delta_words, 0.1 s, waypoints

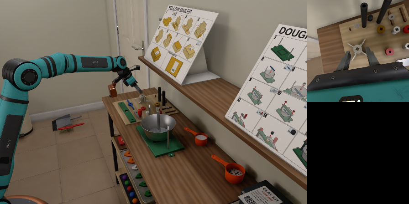R -105 632 1426, 51 84 19, 34 0 -94, 46. Base. Camera 722, -1 45 89, 100 2 0

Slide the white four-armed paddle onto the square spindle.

R right 1 down 1 away 1 tipaway 0 B500500500
